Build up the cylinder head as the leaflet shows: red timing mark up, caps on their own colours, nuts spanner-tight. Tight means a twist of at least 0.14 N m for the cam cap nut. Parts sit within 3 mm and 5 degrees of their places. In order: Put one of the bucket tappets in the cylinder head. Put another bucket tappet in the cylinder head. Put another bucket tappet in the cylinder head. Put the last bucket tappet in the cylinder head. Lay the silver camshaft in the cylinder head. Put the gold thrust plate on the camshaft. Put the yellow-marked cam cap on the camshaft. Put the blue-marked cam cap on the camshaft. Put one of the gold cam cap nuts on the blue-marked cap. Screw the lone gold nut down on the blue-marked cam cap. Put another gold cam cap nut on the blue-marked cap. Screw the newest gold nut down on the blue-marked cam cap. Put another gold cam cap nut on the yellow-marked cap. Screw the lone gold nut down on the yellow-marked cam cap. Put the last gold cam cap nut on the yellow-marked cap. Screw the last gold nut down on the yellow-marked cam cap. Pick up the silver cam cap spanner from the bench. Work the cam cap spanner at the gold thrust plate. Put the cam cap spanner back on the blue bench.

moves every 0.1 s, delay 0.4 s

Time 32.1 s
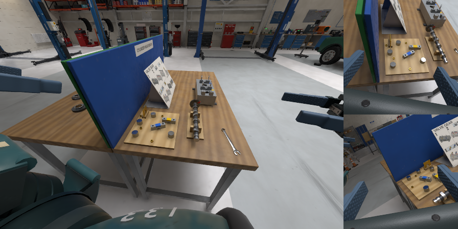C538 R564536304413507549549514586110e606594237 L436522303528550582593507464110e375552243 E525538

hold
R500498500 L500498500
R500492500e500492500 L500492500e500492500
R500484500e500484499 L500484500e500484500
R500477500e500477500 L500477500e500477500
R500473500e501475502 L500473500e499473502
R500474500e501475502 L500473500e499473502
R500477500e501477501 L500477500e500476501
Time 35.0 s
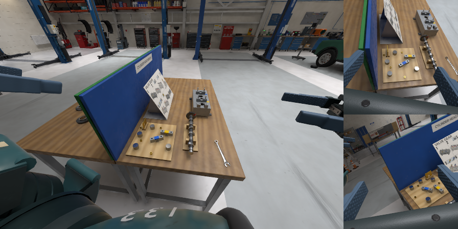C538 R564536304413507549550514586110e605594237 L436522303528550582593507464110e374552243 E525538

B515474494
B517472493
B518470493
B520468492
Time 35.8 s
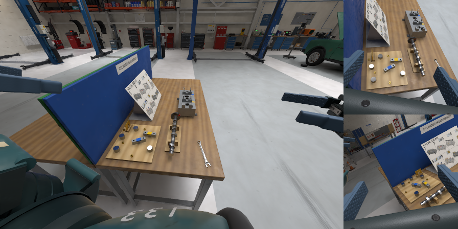C538 R564536304413508549550514586110e603594237 L436522303528550582593507464110e373552243 E525538

B524460490
B524460490
B524459490
B525458490
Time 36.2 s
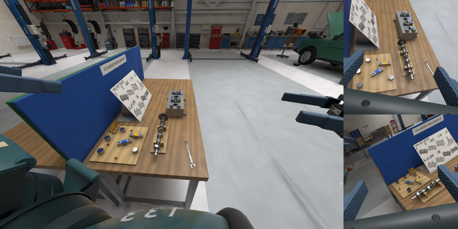C538 R564536304413507549550514586110e603594237 L436522303528550582593507464110e373552243 E525538

B525458490
B525459490
B525459490
B525459490
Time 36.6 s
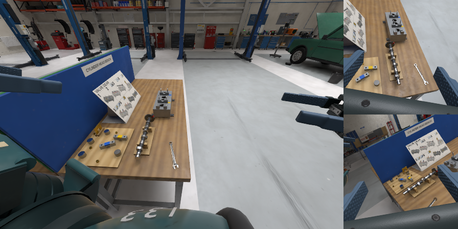C538 R564536304413508549550514586110e603594237 L436522303528550582593507464110e373552243 E525538

B524459490
B524460490
B524461490
B523463491
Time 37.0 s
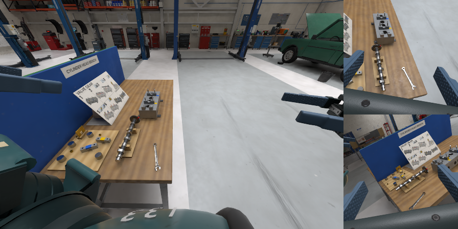C538 R564536304413508549550514586110e603594237 L436522303528550582593507464110e373552243 E525538

B522464491
B521465491
B519467492
B518469493
